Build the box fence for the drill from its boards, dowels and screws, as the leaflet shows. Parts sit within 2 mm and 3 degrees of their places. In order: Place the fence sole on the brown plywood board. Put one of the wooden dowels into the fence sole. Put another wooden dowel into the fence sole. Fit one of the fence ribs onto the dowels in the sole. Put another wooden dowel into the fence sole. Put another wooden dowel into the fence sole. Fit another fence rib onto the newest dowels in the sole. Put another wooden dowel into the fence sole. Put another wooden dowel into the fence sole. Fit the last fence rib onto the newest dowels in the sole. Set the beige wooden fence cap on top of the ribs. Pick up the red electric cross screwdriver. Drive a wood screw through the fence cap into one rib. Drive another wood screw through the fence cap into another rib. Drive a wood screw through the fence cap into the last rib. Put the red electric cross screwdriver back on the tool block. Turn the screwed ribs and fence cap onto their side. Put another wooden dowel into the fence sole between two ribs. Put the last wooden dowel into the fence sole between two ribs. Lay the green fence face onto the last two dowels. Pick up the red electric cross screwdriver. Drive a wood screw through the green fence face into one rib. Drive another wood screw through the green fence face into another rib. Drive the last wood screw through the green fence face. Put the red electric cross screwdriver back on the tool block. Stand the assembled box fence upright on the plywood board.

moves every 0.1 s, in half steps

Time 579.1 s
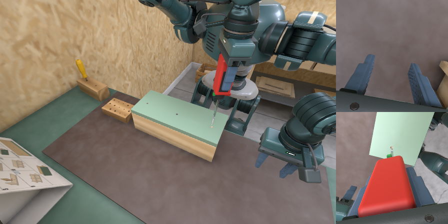C545 R535566346499600500502500600042e484517400 L565609304500600500413500549050e640547315

R500514500
R499514502
R500516500
R500514500
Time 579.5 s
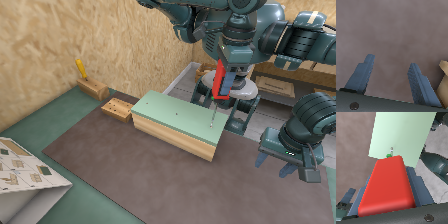C545 R535569346498600500502500600042e484518399 L565609304500600500413500549050e640547315

R500514500
R500512500
R500510500
R500508500
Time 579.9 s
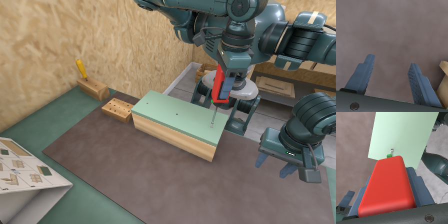C545 R535572346498600500502500600042e483520399 L565609304500600500413500549050e640547315

R500508500
R499506502
R499510502
R500514500
